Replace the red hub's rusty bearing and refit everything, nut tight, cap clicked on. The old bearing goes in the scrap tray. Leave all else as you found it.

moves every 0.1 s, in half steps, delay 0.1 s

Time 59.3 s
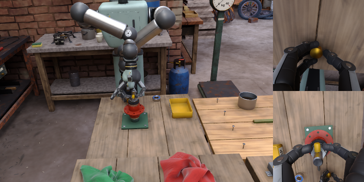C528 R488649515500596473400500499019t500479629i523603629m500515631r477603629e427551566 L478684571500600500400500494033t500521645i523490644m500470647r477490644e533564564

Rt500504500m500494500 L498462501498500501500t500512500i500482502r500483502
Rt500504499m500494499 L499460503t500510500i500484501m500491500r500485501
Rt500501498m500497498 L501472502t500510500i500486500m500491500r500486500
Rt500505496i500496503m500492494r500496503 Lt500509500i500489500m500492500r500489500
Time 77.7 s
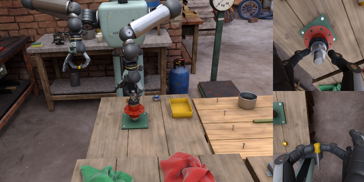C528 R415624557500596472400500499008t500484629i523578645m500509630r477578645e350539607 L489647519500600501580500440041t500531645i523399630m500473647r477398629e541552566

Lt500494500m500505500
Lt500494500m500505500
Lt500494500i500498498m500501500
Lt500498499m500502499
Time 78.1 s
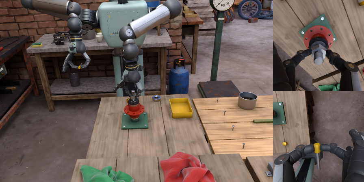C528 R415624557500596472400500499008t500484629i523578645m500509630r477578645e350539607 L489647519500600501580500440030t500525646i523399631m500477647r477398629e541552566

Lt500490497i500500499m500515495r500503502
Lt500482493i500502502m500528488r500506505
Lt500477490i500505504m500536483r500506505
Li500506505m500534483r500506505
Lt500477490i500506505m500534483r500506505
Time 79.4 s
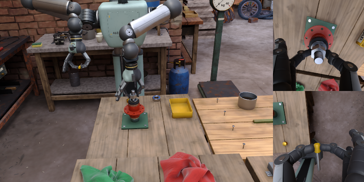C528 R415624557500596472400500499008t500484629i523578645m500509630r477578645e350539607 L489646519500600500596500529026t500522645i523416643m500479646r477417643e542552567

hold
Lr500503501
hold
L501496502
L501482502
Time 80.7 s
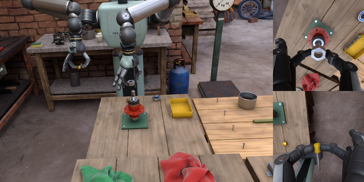C528 R415624557500596472400500499008t500484629i523578645m500509630r477578645e350539607 L486630524500600500586500551026t500522645i523416643m500479646r477421645e541540571

L466566566500520500500
L465586568500526500500e486538483
L468596561501528502500e480548480
L472604553501526502500e481564477
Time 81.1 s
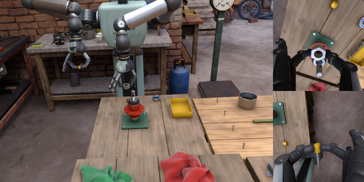C528 R415624557500596472400500499008t500484629i523578645m500509630r477578645e350539607 L479643537500600500593500537026t500522645i523416643m500479646r477421645e541545569

L477606546500524500500
L484606539500522500500
L488600529499518503500
L493586519499510503500
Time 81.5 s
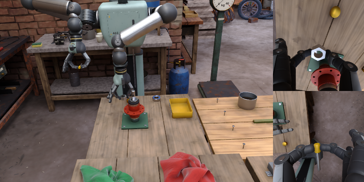C528 R415624557500596472400500499008t500484629i523578645m500509630r477578645e350539607 L473666546501600500598499520026t500522645i523416643m500479646r477421645e535559565

L496566509500504500500
L500548504e483532496
L502530503e492518498
L503514501498500501500e497508499
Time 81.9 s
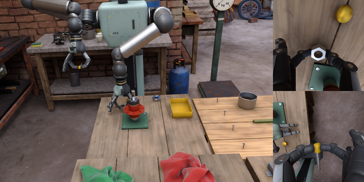C528 R415624557500596472400500499008t500484629i523578645m500509630r477578645e350539607 L472682549500600501599499515026t500522645i523416643m500479646r477421645e532570563

hold
hold
hold
Lt500483494i500496498m500527489
Lt500494498i500499499m500510497
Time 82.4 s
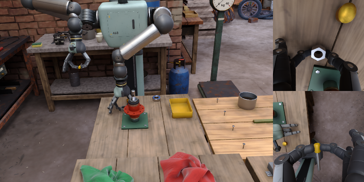C528 R415624557500596472400500499008t500484629i523578645m500509630r477578645e350539607 L472684549500600500599500515026t500522644i523416643m500479646r477421645e531570563

Lt500501500i500501500m500500501
Li500501501m500499500
Li500503502
L501500502t500500499m500499500
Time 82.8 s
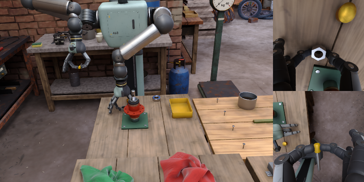C528 R415624557500596472400500499008t500484629i523578645m500509630r477578645e350539607 L472684548500600500599500515029t500524645i523416643m500478647r477421645e532570563

L501496502t500503500i500497499m500497500r500496498
L501490502t500507500i500490494m500492500r500489494
L503474501t500512500i500486490m500488500r500484491
Rt500509495m500485492 L505454497500502500500t500512500i500490493m500488500r500484490
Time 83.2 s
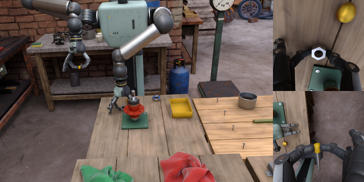C528 R415624557500596472400500499008t500484629i523578645m500509630r477578645e350539607 L472683548500600500599500515034t500527645i523415642m500475646r477418643e532570563

L511434488500506500500t500512500i500487490m500489500r500487491
L518420477500512500500t500512500m500489500r500491493
L526408459500520500500t500512500i500493494m500489500r500494495e520434513
L532404446500526500500t500513500i500496496m500488500e518430517
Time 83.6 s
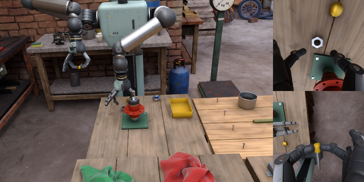C528 R415624557500596472400500499008t500484629i523578645m500509630r477578645e350539607 L474670545500600500599500510061t500539645i523402633m500461647r477401632e535561564

L539408435500528500500t500513500m500488500e514438517
L543420430500528500500t500511500m500490500
L542444433500524500500t500507500i500498499m500494500
L538466438500520500500
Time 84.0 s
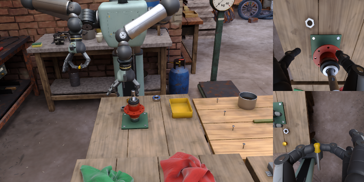C528 R415624557500596472400500499008t500484629i523578645m500509630r477578645e350539607 L481651532500600500599500490088t500553645i523398630m500448647r477398630e540548568

L530496450500512500500
L522520464500508500500
L514534481
L507532493
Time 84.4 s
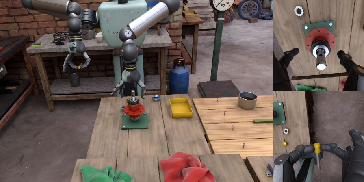C528 R415624557500596472400500499008t500484629i523578645m500509630r477578645e350539607 L488649520500600501598501479093t500556645i523397629m500445647r477398630e539548568

L503520501
hold
hold
hold
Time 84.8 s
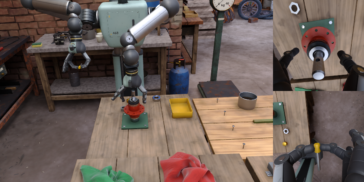C528 R415624557500596472400500499008t500484629i523578645m500509630r477578645e350539607 L489654519500600501598500479093t500556645i523397629m500445647r477398630e539551567

L503506501t500496500m500501500
L504516502t500493500m500504500
Rm500485490 L502522503
L502524503t500497500m500505500
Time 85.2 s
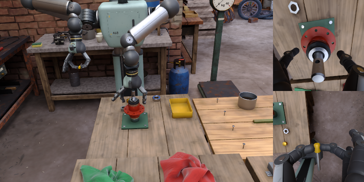C528 R415624557500596472400500499008t500484629i523578645m500509630r477578645e350539607 L489656519500600500598500479090t500554645i523397629m500446647r477398630e539552566

L502518503t500499500m500505500
L502512503m500505500
L503506501t500498500m500505500
Lt500497500m500505500
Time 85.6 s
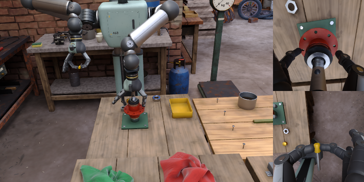C528 R415624557500596472400500499008t500484629i523578645m500509630r477578645e350539607 L489660519500600500598500479081t500551645i523397629m500452647r477398630e538554566

Lt500496500m500505500
L502498503m500505500
Lt500497500m500505500
Lt500497500m500505500
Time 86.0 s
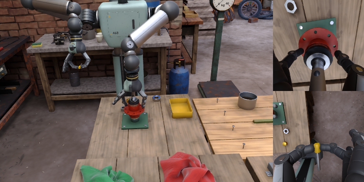C528 R415624557500596472400500499008t500484629i523578645m500509630r477578645e350539607 L489661519500600500598500479073t500548645i523397629m500457647r477398630e538555566

Lt500497500m500505500
Lt500497500m500505500
Lt500496500m500505500
Lt500495500m500500499
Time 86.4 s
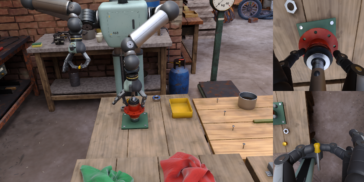C528 R415624557500596472400500499008t500484629i523578645m500509630r477578645e350539607 L489661519500600500598500479065t500545645i523397629m500463647r477398630e538555566

Lt500495500m500499500
Lt500495500m500499500
Lt500495500
Lt500495500
Lt500495500
Lt500499500m500503500
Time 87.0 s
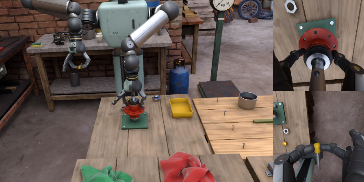C528 R415624557500596472400500499008t500484629i523578645m500509630r477578645e350539607 L489661519500600500598500479059t500538645i523397629m500462647r477398630e538555566

Lt500486497i500503503m500522495r500503503
Lt500474493i500506505m500539487r500506505
Lt500467489i500506505m500547480
Li500506505m500545481r500506505
Lt500466488i500506505m500547480r500506505
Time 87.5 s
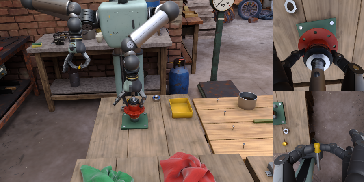C528 R415624557500596472400500499008t500484629i523578645m500509630r477578645e350539607 L489661519500600500598500479053t500536645i523402633m500465646r477402633e538555566

Li500506505r500507505
Li500507505
hold
L501490502t500468489r500505503
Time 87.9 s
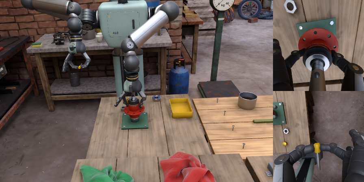C528 R415624557500596472400500499008t500484629i523578645m500509630r477578645e350539607 L489661519500600500598500479052t500534644i523408638m500465646r477410639e538555565

hold
Li500502501r500505503
hold
Li500502501r500503502
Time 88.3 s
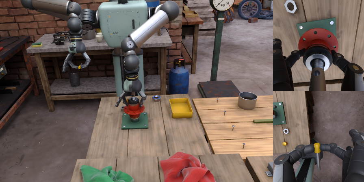C528 R415624557500596472400500499008t500484629i523578645m500509630r477578645e350539607 L489660519500600500598500479052t500534644i523412641m500465646r477415642e538555566

L502490503i500503502
L502474503e493482504
L501454502i500503502r500500499
L501428502i500501500r500499499
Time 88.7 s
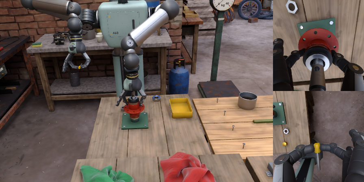C528 R415624557500596472400500499008t500484629i523578645m500509630r477578645e350539607 L489657519500600500598500479052t500534644i523415642m500465646r477417643e538553566

L502408503
L504386502r500503501
L502376503i500502501
L501382502i500504502e483440530
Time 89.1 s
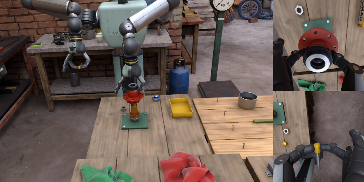C528 R415624557500596472400500499008t500484629i523578645m500509630r477578645e350539607 L489637519500600500598500479052t500534644i523416642m500465646r477418643e540543570

L504396500r500503501e482448528
L517422496e490464521
L533450488i500502501r500502501e500480512
L555482479e514496503
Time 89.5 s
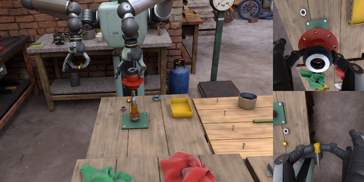C528 R415624557500596472400500499008t500484629i523578645m500509630r477578645e350539607 L491618518500600500598500478052t500534644i523419644m500465646r477422645e539531576

L574510472e523510495
L587540466e532526487
L591560464e536538482
L587578466e539558475
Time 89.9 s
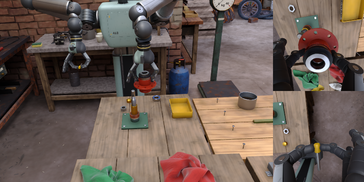C528 R415624557500596472400500499008t500484629i523578645m500509630r477578645e350539607 L507623511500600501598501479052t500534644i523420645m500465646r477422645e544533575

L582586469e537572472
L574598472e534584471
L565602475e526588474
L555604482e517588478
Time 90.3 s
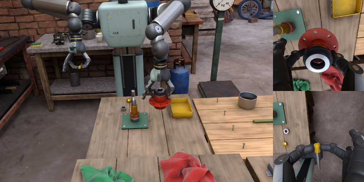C528 R415624557500596472400500499008t500484629i523578645m500509630r477578645e350539607 L524644504500600501598501479052t500534644i523420645m500465646r477422645e553547570

L539600487e507586481
L525588494e500574486
L511568498
L504546502
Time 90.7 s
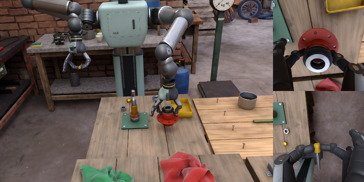C528 R415624557500596472400500499008t500484629i523578645m500509630r477578645e350539607 L531665501500600501598500479052t500534644i523420645m500465646r477422645e556565566

L502530503
L499510503
hold
hold
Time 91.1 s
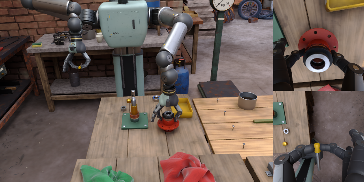C528 R415624557500596472400500499008t500484629i523578645m500509630r477578645e350539607 L532672500500600500598500479052t500534644i523420645m500465646r477422645e556570566

hold
hold
hold
L500498504
hold
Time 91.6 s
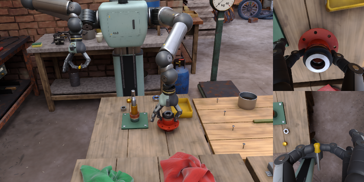C528 R415624557500596472400500499008t500484629i523578645m500509630r477578645e350539607 L532672500500600500598500479052t500534644i523420645m500465646r477422645e556570566

hold
hold
L499496503
hold
L500498504
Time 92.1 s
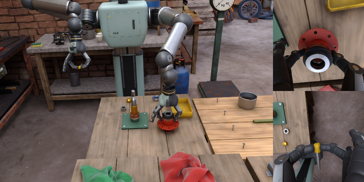C528 R415624557500596472400500499008t500484629i523578645m500509630r477578645e350539607 L531672500500600500598500479052t500534644i523420645m500465646r477422645e556570565

L502498503
hold
hold
L499500503t500483496m500526493
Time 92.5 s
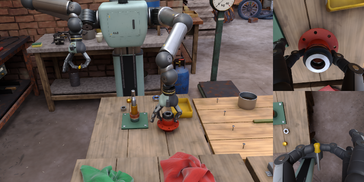C528 R415624557500596472400500499008t500484629i523578645m500509630r477578645e350539607 L531673500500600500598500479052t500534644i523420645m500465646r477422645e556571565

Lt500499500m500501500
Lt500501500m500500501
Lm500499500
L502498503t500500499
hold
L502496503t500504500i500499499m500496500r500498499
L502490503t500510500i500488493m500492500r500487493
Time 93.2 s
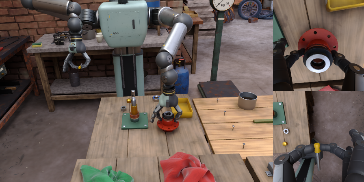C528 R415624557500596472400500499008t500484629i523578645m500509630r477578645e350539607 L531673501500600500598500479057t500537644i523420645m500462646r477422645e556571565

L501470502t500511501i500484490m500491500r500483491
L499450503t500507501i500484490m500496500r500484490
L498428504t500502500i500488491r500487491
L498412504i500491493r500495495
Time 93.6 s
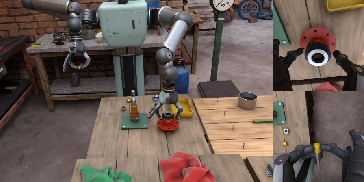C528 R415624557500596472400500499008t500484629i523578645m500509630r477578645e350539607 L531667500500600500598500479074t500546645i523407637m500455646r477406637e557567566

L493394504t500499500r500495496
L487384509r500495495
L478378514e480432513
L469382518i500499499r500498498e467420519
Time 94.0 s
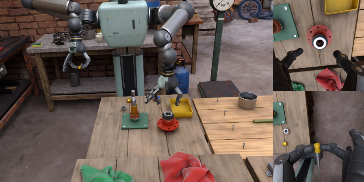C528 R415624557500596472400500499008t500484629i523578645m500509630r477578645e350539607 L530645501500600500598500479073t500546645i523398630m500455646r477400631e557555569

L456388524e458420520
L443402529r500498498e454430520
L433430533r500496496e456450516
L425460536e458464512
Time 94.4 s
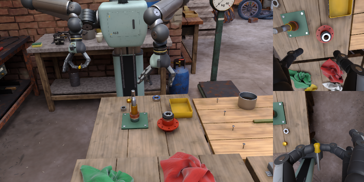C528 R415624557500596472400500499008t500484629i523578645m500509630r477578645e350539607 L520622506500600500598500479073t500546645i523398629m500455646r477401632e551538574

L421494536r500496496e464484504
L419524537500500500500
L427560537
Rt500509496m500484489 L432586534
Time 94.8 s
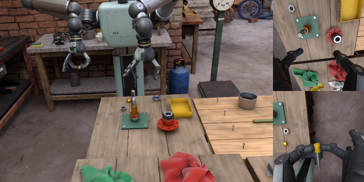C528 R415624557500596472400500499008t500484629i523578645m500509630r477578645e350539607 L503619513500600500598500479073t500546645i523397629m500455646r477402633e544534575

L446602527
L461604520r500496496
L478596514
L489582509
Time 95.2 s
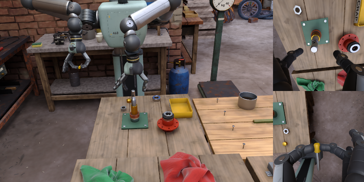C528 R415624557500596472400500499008t500483629i523578645m500509630r477578645e350539607 L490640518501600500598500479073t500546645i523397629m500455646r477402633e541545569

L497562507
L500544504r500496496
L501520502
hold
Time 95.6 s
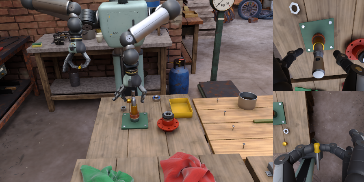C528 R415624557500596472400500499008t500483629i523578645m500508630r477578645e350539607 L489654519500600500598500479073t500546645i523397629m500455646r477402633e540554566

L501498502
Lr500496496
hold
Rt500510495m500485491
L504498502
hold
